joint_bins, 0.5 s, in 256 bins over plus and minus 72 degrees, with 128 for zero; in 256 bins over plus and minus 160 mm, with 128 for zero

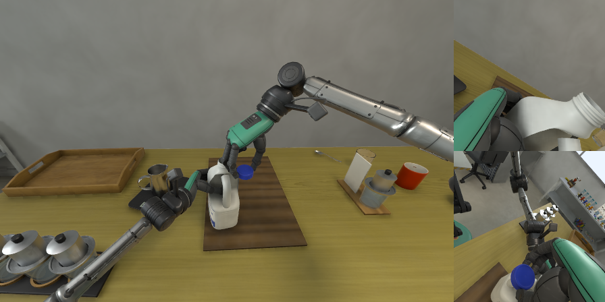R joints 99 34 -77 83 120 -83 -60, 500 -42 438, 4 1 -100, -34 94 -1, 31, tips 16 23 124, 25 71 126, 6 67 125, -10 43 56, -22 42 51. L joints 30 31 -37 105 21 -26 98, 592 15 318, 32 -91 -28, -94 -33 1, 62, tips 10 -5 124, 20 -80 126, 4 -82 126, -12 -84 121, -28 -86 109. Torso joints 231. Base. Head 0 24. Camera 157 0 703, 85 0 -53, 0 -100 0

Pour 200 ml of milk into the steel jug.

128 128 128 128 128 128 128 44 128 120 133 128 131 130 128 131 130 128 128 128 128 128 128 137 154 123 131 169 128 127 125 128 128 128 128 128 128 128 128 128 128 128 128 128 128 128 128 128 128 128 128 128
